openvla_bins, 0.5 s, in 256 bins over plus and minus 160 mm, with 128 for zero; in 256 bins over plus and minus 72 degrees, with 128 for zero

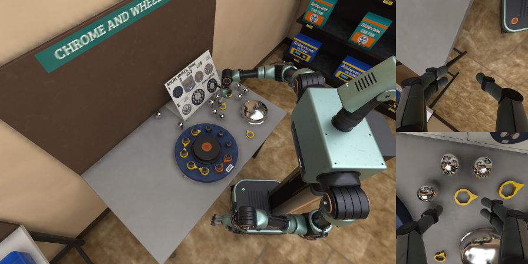R 175 -216 1525, 0 50 87, 51 -74 43, 71, tips 0 -45 146, 12 43 147, -12 43 147. L 111 441 1051, -35 47 81, 90 40 16, 52, tips 0 35 146, 12 -34 146, -12 -34 146. Base. Camera 1292, 0 -50 -87

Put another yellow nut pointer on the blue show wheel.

131 144 166 128 128 128 143 128 128 128 128 128 128 128 128 128 128 128 128 128 128 128 107 128 128 128 128 128 128 128 128 128 128 128 128
